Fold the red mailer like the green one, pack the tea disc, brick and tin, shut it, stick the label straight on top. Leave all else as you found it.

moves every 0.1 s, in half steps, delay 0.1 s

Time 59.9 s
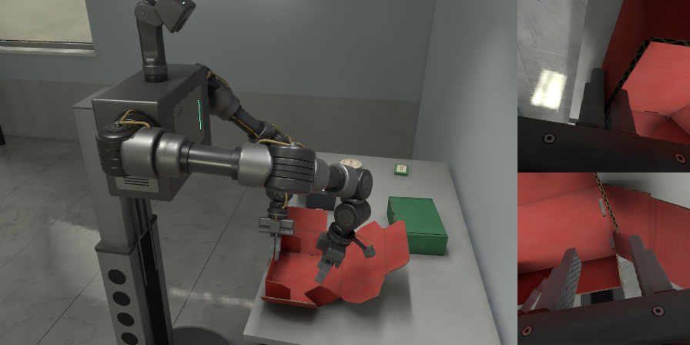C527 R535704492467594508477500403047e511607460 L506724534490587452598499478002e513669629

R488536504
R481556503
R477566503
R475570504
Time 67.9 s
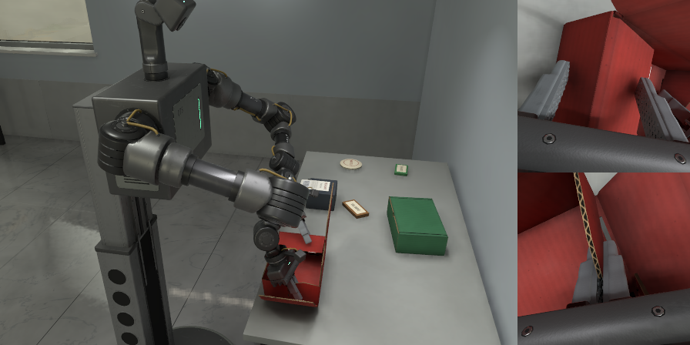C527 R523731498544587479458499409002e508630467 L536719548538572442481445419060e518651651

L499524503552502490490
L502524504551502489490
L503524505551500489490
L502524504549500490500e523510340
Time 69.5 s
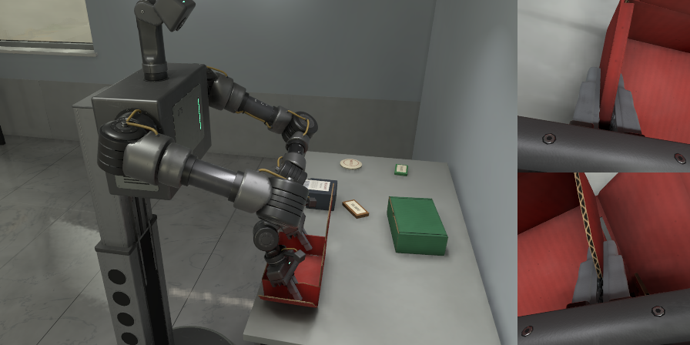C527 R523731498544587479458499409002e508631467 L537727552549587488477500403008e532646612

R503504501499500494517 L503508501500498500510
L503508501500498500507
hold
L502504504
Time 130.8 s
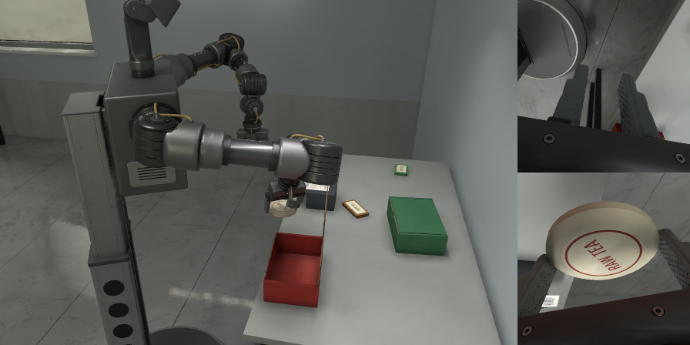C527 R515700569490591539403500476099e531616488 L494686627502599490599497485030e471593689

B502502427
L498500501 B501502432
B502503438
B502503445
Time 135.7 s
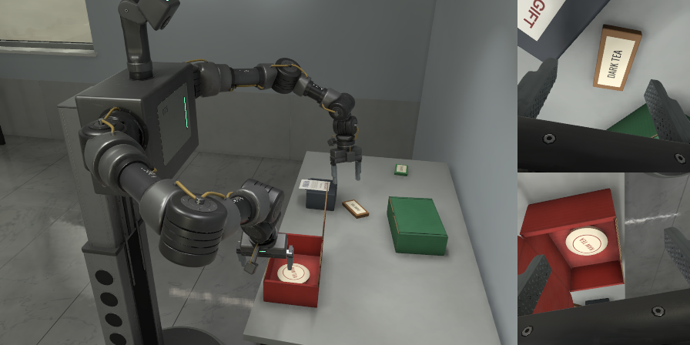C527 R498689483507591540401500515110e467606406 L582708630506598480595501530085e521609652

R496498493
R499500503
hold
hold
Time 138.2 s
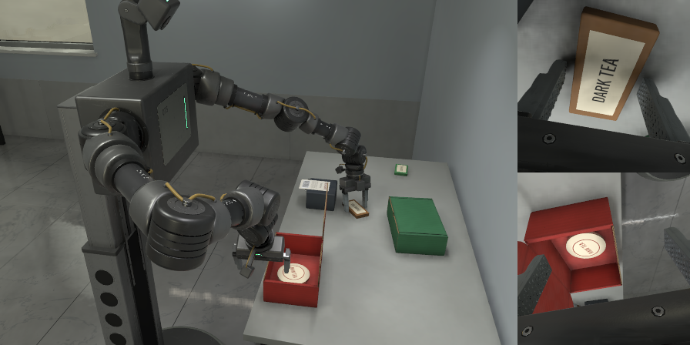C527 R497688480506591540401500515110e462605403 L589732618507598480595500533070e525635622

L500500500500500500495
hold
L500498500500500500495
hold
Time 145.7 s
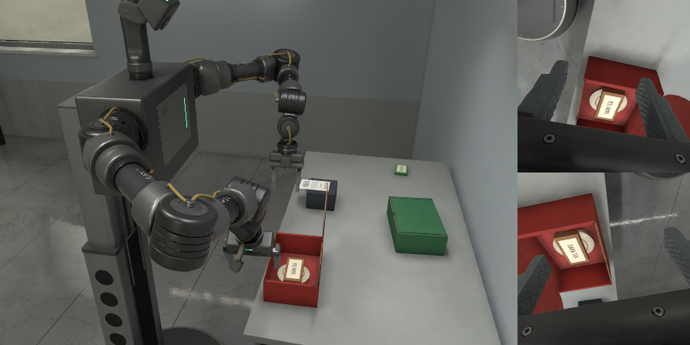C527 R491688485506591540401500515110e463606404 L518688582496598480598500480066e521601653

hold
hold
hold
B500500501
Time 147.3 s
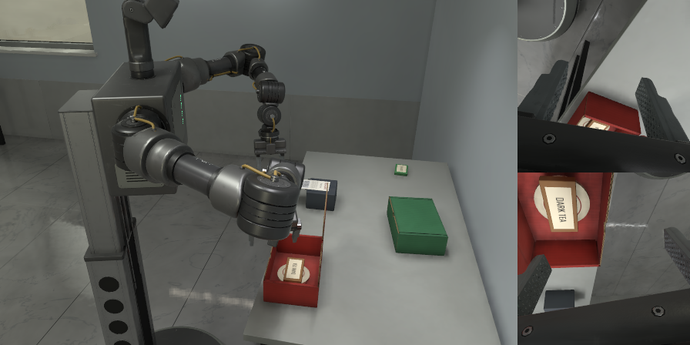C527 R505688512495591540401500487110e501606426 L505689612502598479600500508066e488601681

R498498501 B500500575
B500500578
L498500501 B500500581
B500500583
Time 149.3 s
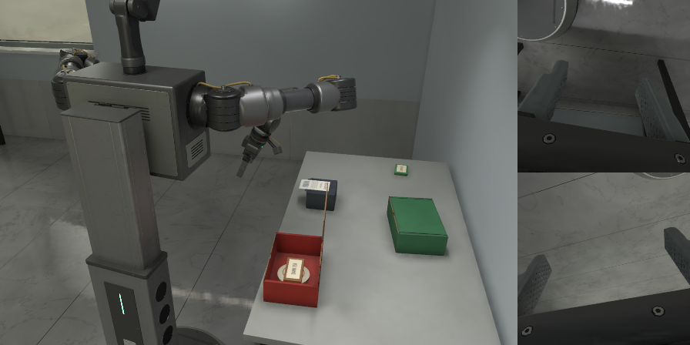C527 R481688624461591511471500404110e558606585 L390689665520598493534500594066e320601678

B500500537
L502500499 B500500531
R502500499 B500500525
B500500518
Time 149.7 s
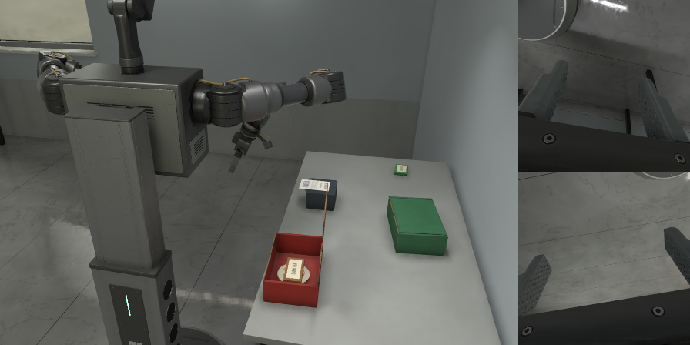C527 R472688632460591507483500402110e553606602 L377688662520598495523500597066e306601667

R503500496500502500500 L503500501 B500500511
hold
B505500498
B514500493
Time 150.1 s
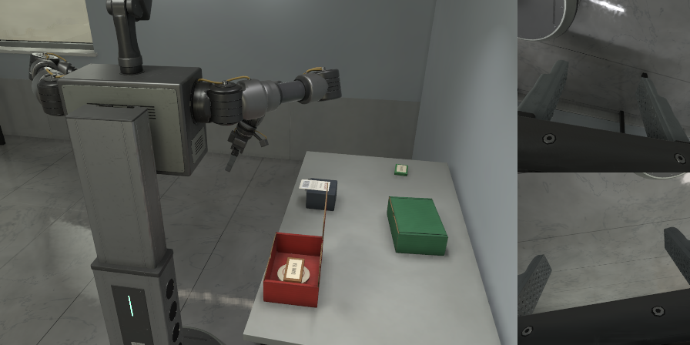C527 R469688634460591506486500401110e551606607 L373689661520598496519500598066e302601664

B525500487
B534500483
B542500479
R503502505500500500500 B549499476
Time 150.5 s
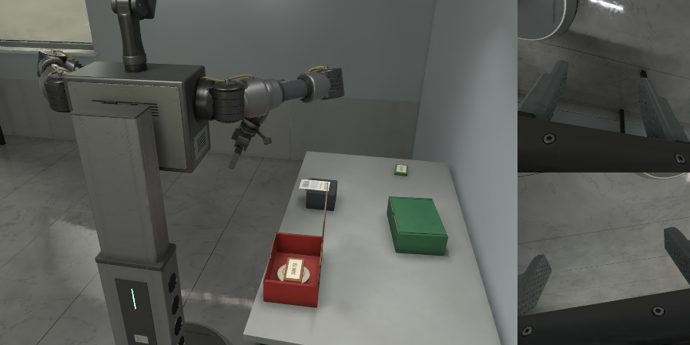C527 R474687641460591507483500402110e555606612 L378688671520598496522499598066e307601676

B556499472
B562499470
B566498469
L502502504 B569498466
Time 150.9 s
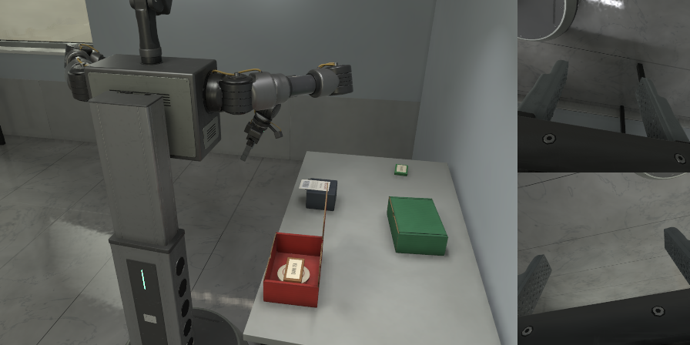C527 R487688658461591510475500403110e565606623 L393688695520598494529500596066e323601706

B571498467
B570498468
B569498467
B567498468
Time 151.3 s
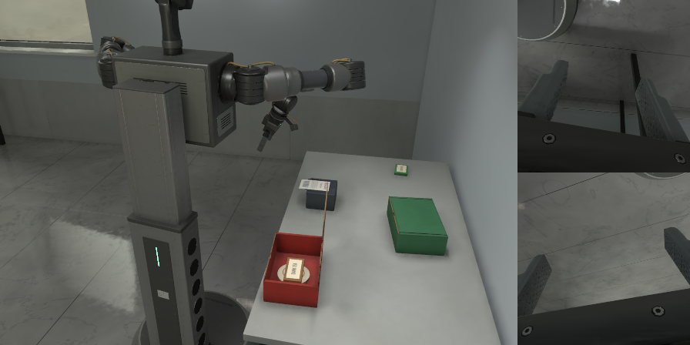C527 R507688681462591514464500407110e583606638 L419689729519598492540500592066e353601751

B563498471
B558498474
B551499477
B543499481
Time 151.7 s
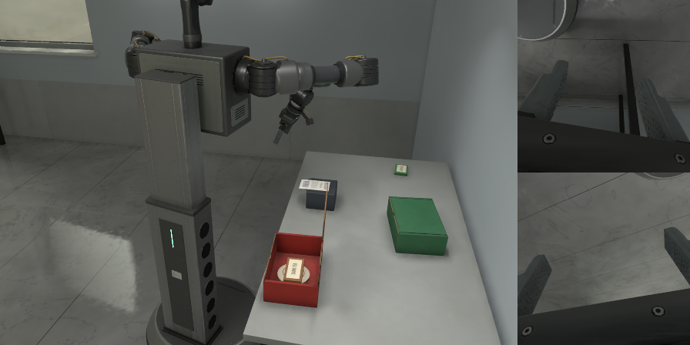C527 R523688696463591517457500410110e593606646 L439689750518598490547500588066e371601773

B535499484
R495498496 B526499487
B516500493
hold
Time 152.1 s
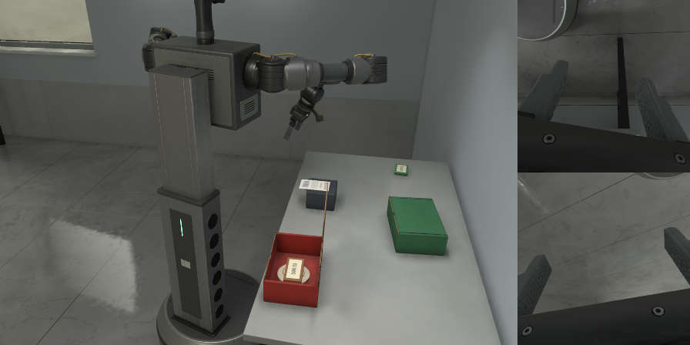C527 R534688705464591519453500412110e601606651 L452689763518598489551500586066e386601790

hold
hold
hold
hold
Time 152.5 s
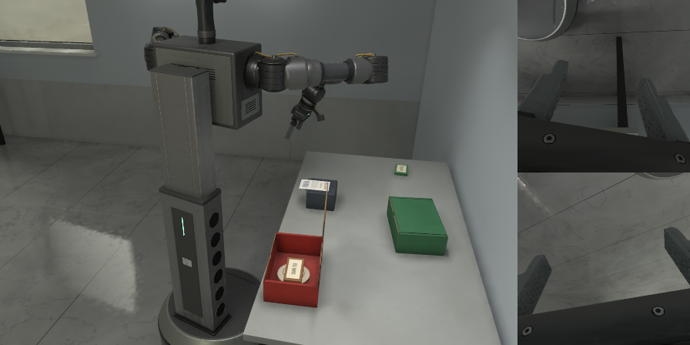C527 R534688705464591519452500412110e602606652 L453689764518598489552500586066e387601791

hold
R553508497509482491495
R602514491518462479500
R638520487522452473500
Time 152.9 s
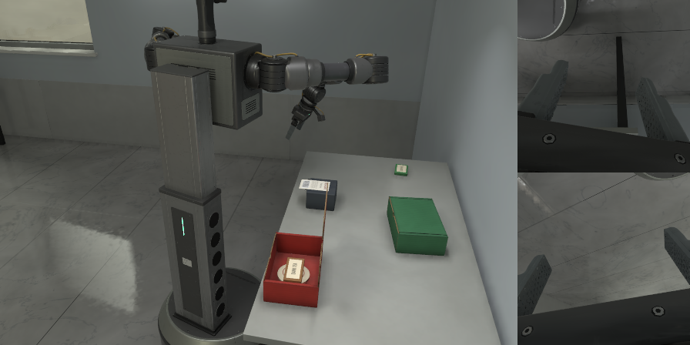C527 R540689706466592520459505409105e604606646 L453689765518598489552500586066e387601791

R643522487523448472495
R642522489521448471500e508490434
R638520491520448469495e504490441 Le501500502
R638518491517448468500e502492453
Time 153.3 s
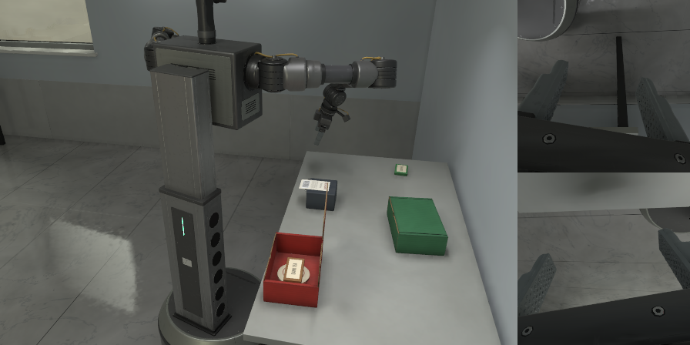C527 R564692703475594523489521403100e605605635 L454689764518598489552500586066e387601791

R637518490517450468495e500494454
R639520489515448469500
R642520489514448467496
R640520490512448467500
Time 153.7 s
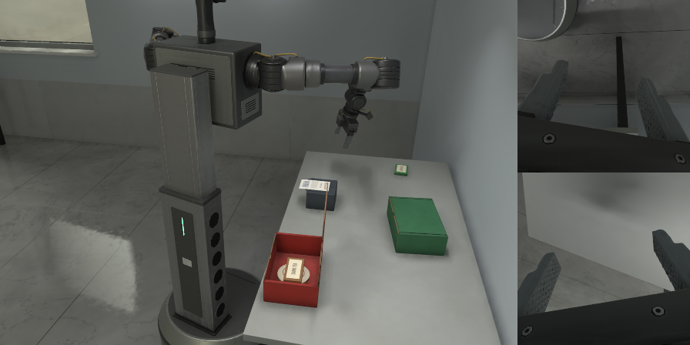C527 R591696701486595527527530409090e605604627 L453689764518598489552500586066e387601791

R640520490511448465500
R639520489508448464500
R639520489506448465500e499500514
R639520489505448463500
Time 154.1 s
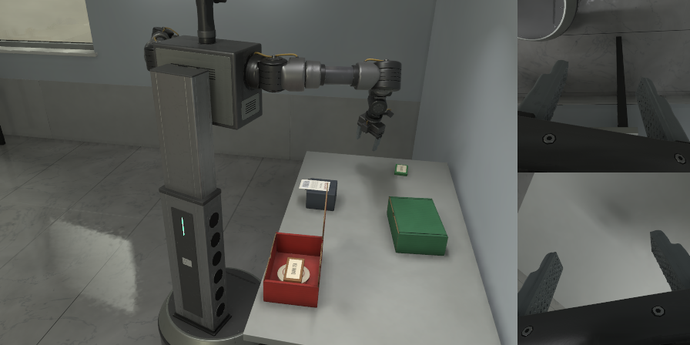C527 R618700699497595531563526426086e605605625 L453689764518598489552500586066e387601791

R640518490503448464500
R638520491503448464500
R630518493502452465500
R586512495500468475500
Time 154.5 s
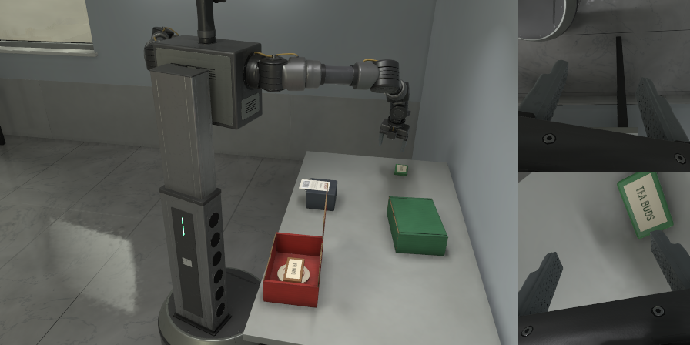C527 R648704696508594534590507457086e605608633 L453689764518598489552500586066e387601791

R537504501
hold
hold
R497500499500500500500
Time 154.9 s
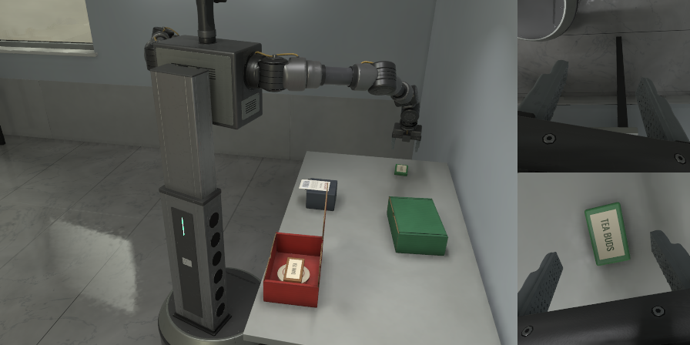C527 R656705696512593535594500467086e605609636 L454689764518598489552500586066e387601791

hold
hold
R503550510
R508594519
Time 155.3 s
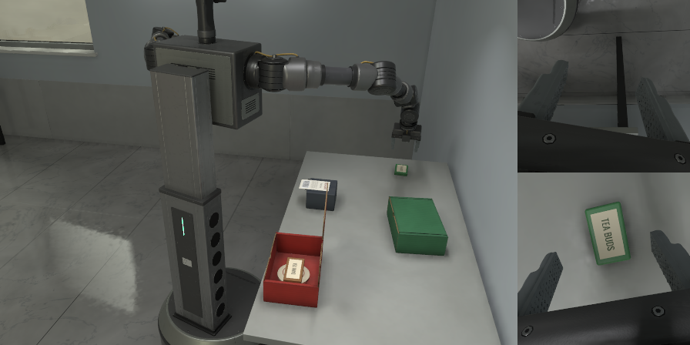C527 R656705696512593535594500467086e605609636 L454689764518598489552500586066e387601791

R509616520
R508604519
R503584510
R499564503502500499495
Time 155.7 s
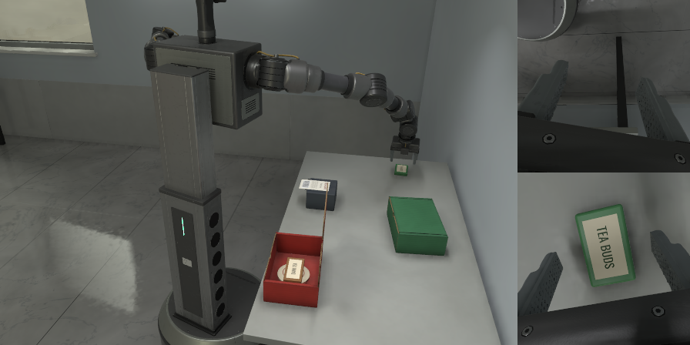C527 R658724699512593535594500467086e600625648 L454689764518598489552500586066e387601791

R499536498
R499516498
R501502502500500500495
hold
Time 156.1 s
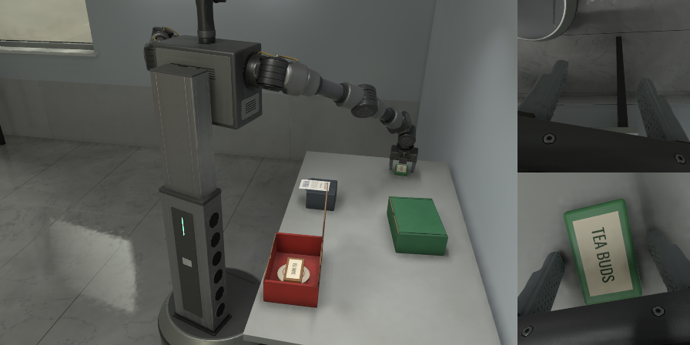C527 R657732699512593536594500467081e595635653 L453689764518598489552500586066e387601791

R500500500500500500495
hold
R499500498499500498495
hold
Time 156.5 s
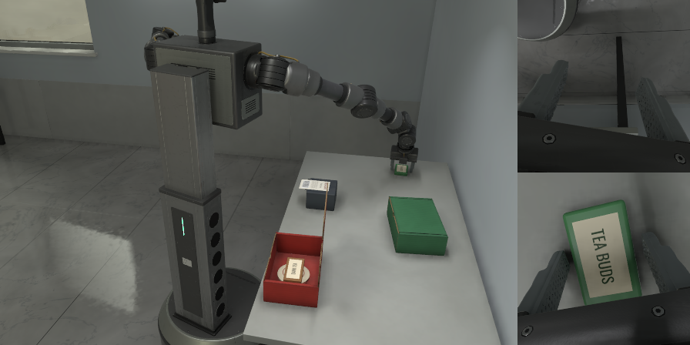C527 R658732699512593536594501467071e595636653 L453689764518598489552500586066e387601791

R500498500500500500495
hold
R500498500500500500495
R500500500
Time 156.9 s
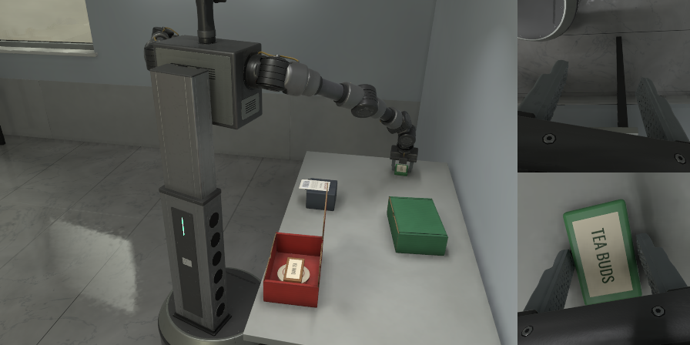C527 R657732699512593535594500467061e595635653 L453689764518598489552500586066e387601791

R500500500500500500495
hold
hold
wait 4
R502502499
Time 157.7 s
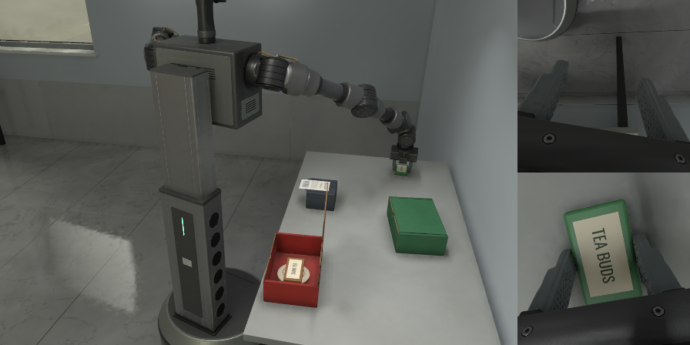C527 R658732699512593535594500467055e595635653 L453689764518598489552500586066e387601791

hold
hold
R500502500
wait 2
R500472500
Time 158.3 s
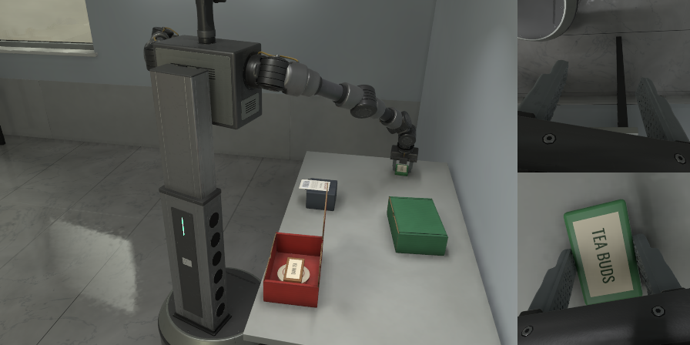C527 R658732699512593535594500467055e595636654 L453689764518598489552500586066e387601791

R500440500
R501396502
R492378502500498500500
R472384511498492501500
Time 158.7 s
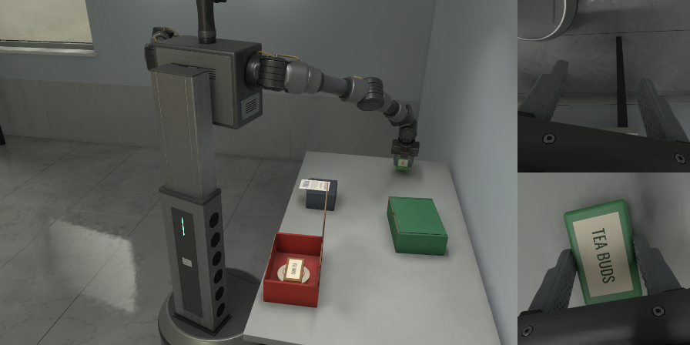C527 R658723699513593535594500467055e600624647 L454689764518598489552500586066e387601791

R443414521496484502500
R411452537496476500500
R389478546494470501500
R375492551494466501500
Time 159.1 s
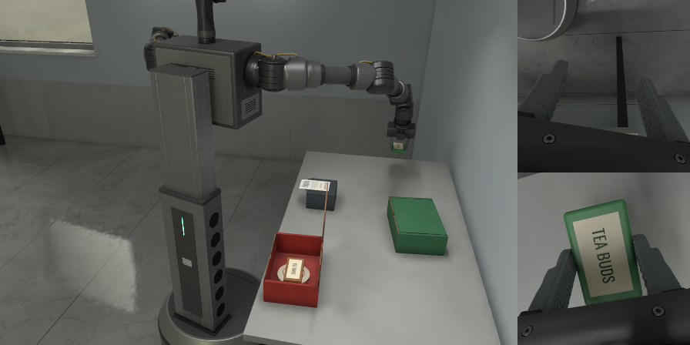C527 R646705704509593535597499478055e605607638 L453689764518598489552500586066e387601791

R372494553494466501500
R370496554496466500500e497484529
R371496551496464500500e496484539
R369498552496464502500e493488547
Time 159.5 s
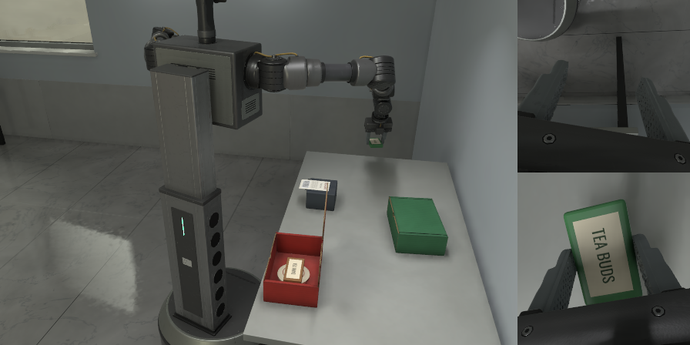C527 R625704713502595532600498497055e604604641 L453689764518598489552500586066e387601791

R372496553496464502500e491492555
R372496553497466504500e488492561
R372494553499466503500
R373496550499466503500
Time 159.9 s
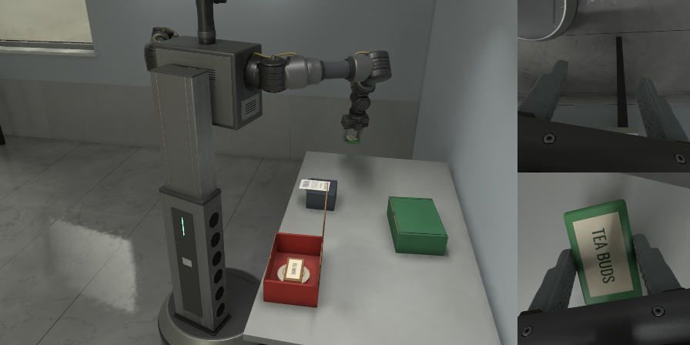C527 R600703724494595530598499521055e603602651 L453689764518598489552500586066e387601791

R371496551501464502500
R371494551501464502500
R371494551501464502500
R371496551502466504500e460500583
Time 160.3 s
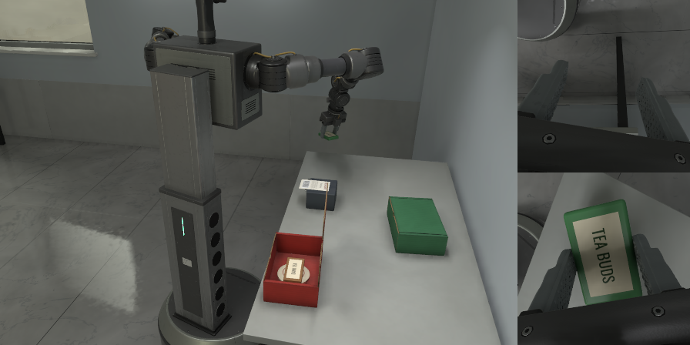C527 R572703735486595527589500546055e596602668 L453689764518598489552500586066e387601791

R371496551502466504500e453498586
R373496550502466504500
R372494553504464503500
R374496552505464504500
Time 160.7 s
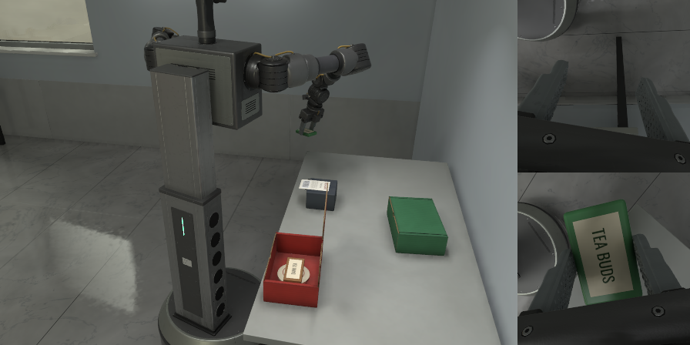C527 R550702744479595524578501563055e589602681 L453689764518598489552500586066e387601791

R372494553505466504500
R371494551505466504500
R380494547506468503500
R420496532504478503500
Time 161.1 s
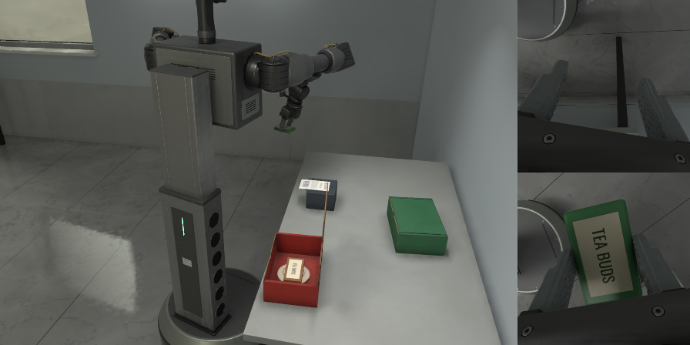C527 R525701754471594521561501579055e576604696 L453689764518598489552500586066e387601791

hold
hold
hold
R501500497
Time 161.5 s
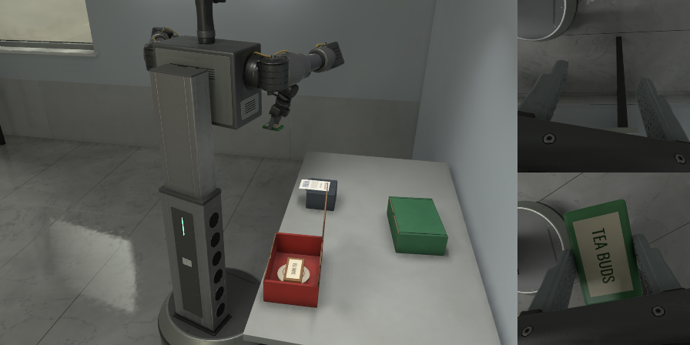C527 R515701758468593519553500585055e570605702 L453689764518598489552500586066e387601791

B498500500
B492500500
B483500500
R500496496 B473500501
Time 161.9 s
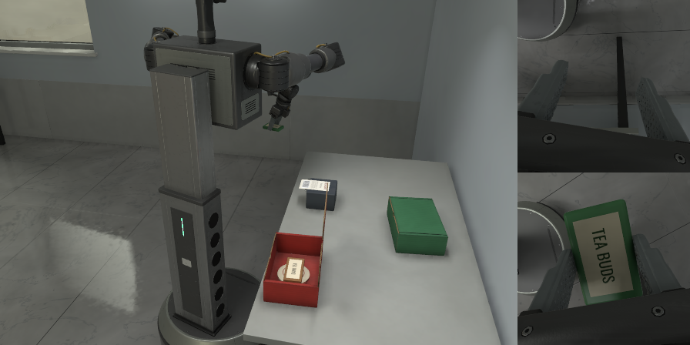C527 R515701757468593519553501585055e569605701 L453689764518598489552500586066e386601790

R499494494503500501500 B464500502
B456500502
B449500502
B443500502
